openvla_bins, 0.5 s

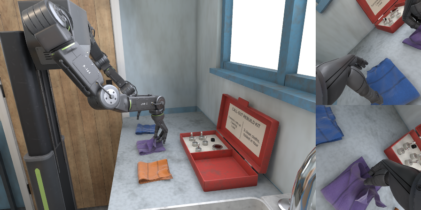R -14 176 1073, -46 89 9, 83 39 41, 0, tips 12 40 105, 18 49 106, 2 48 106, -10 40 102, -23 75 92. L -72 77 1274, 5 96 28, -99 8 -8, 81, tips 12 10 103, 18 -89 104, 3 -89 105, -11 -90 102, -23 -87 86. Base. Camera 514, -5 -96 -28

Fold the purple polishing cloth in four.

131 131 129 126 125 130 0 128 128 128 128 128 128 128 128 128 128 128 128 128 128 128 128 128 128 128 128 128 255 128 128 128 128 128 128 128 128 128 128 128 128 128 128 128 128 128 128
